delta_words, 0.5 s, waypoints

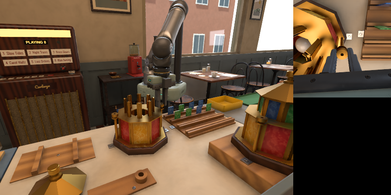R 58 230 606, 0 100 0, 86 0 52, 22. Base. Camera 362, -1 32 95, 100 2 0

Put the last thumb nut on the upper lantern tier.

R right 0 cw 64 close 22 B500500500
